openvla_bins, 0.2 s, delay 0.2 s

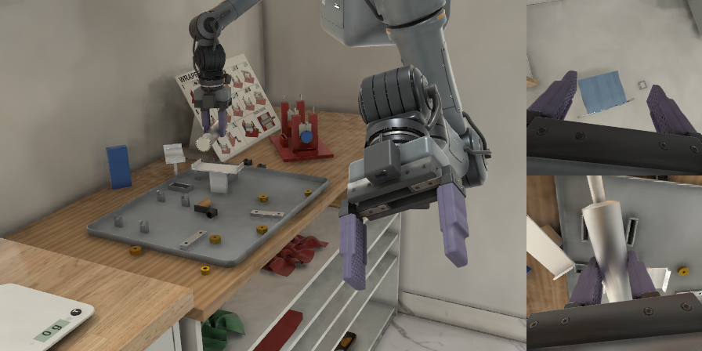R -135 -123 1744, 4 94 35, 98 4 -21, 35. L 132 82 591, -9 80 -59, 79 -30 -53, 94. Base. Camera 1499, -4 -93 -35

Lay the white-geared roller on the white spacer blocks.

153 111 153 128 119 124 0 128 128 128 128 128 128 255 128 128 128
